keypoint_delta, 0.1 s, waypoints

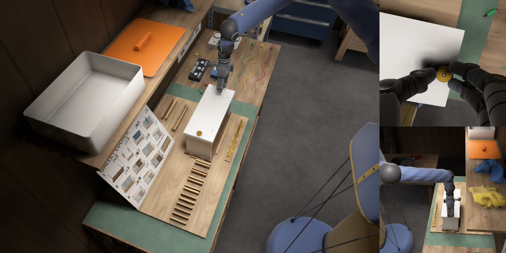R 160 1098 1112, -1 100 0, 25 0 97, 19, tips 0 -22 177, 15 19 178, -15 19 178. Base. Camera 1332, -1 79 61, 100 1 0

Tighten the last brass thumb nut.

R499501501496500521505500477t500513495i500493497m500492497 B500500500
